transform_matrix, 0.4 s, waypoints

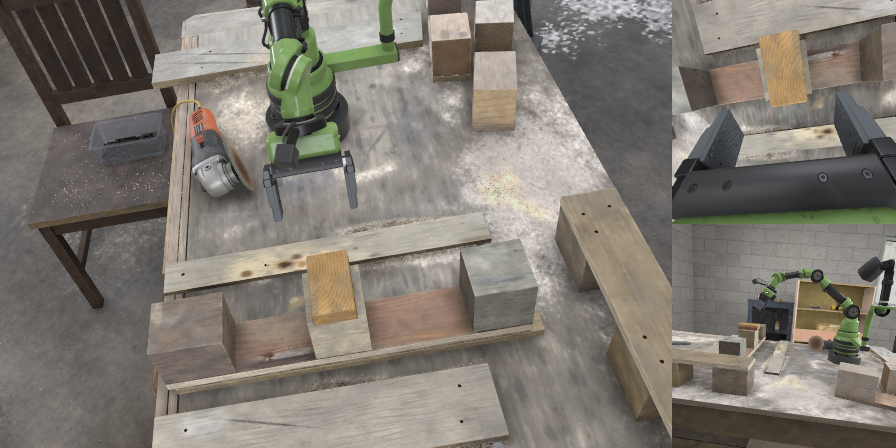R 488 7 264, 48 0 -88, 0 -100 0, 94. Camera 1136 49 921, -68 -2 -74, 11 99 -13
matrix: 0.880 -0.002 0.476 0.488 -0.003 -1.000 0.002 0.007 0.476 -0.003 -0.880 0.264; gripper: 0.094

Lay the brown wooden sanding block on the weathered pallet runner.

matrix: 0.883 -0.001 0.470 0.482 0.000 -1.000 -0.002 0.007 0.470 0.001 -0.883 0.267
